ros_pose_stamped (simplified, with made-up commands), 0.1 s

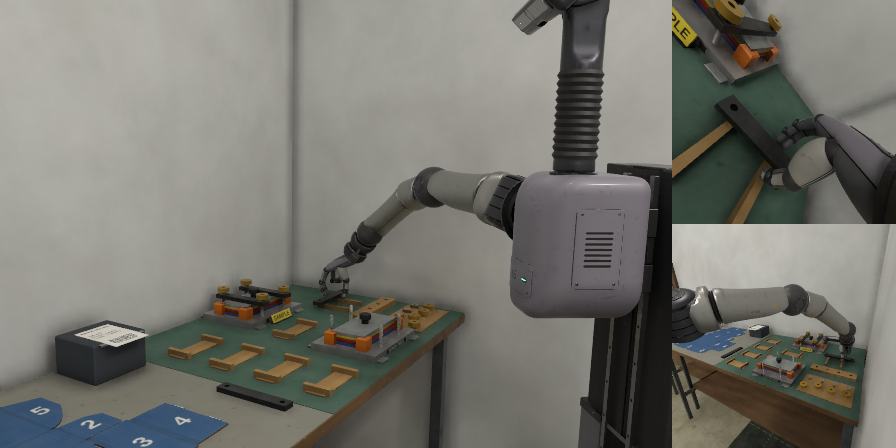R 357 -706 874, 0 -1 -100, 82 -57 0, 39, tips 13 13 104, 20 66 105, 5 65 105, -8 34 56. Base. Camera 487 902 1307, -8 -99 -15, -100 8 2
pose: {position: {x: 0.3570, y: -0.7061, z: 0.8738}, orientation: {x: 0.885, y: 0.465, z: -0.003, w: 0.002}}
gripper: {position: 0.0395}
thumb: {thumb_x: 0.0127, thumb_y: 0.0134, thumb_z: 0.1041}
index: {index_x: 0.0198, index_y: 0.0655, index_z: 0.1051}
middle: {middle_x: 0.0050, middle_y: 0.0655, middle_z: 0.1051}
ring: {ring_x: -0.0083, ring_y: 0.0338, ring_z: 0.0558}
base: {forward: 0.0000, left: 0.0000, turn_left: 0.000}

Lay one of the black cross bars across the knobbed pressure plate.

pose: {position: {x: 0.3572, y: -0.7060, z: 0.8735}, orientation: {x: 0.885, y: 0.465, z: -0.003, w: 0.002}}
gripper: {position: 0.0297}
thumb: {thumb_x: 0.0127, thumb_y: 0.0184, thumb_z: 0.1041}
index: {index_x: 0.0198, index_y: 0.0605, index_z: 0.1051}
middle: {middle_x: 0.0050, middle_y: 0.0605, middle_z: 0.1051}
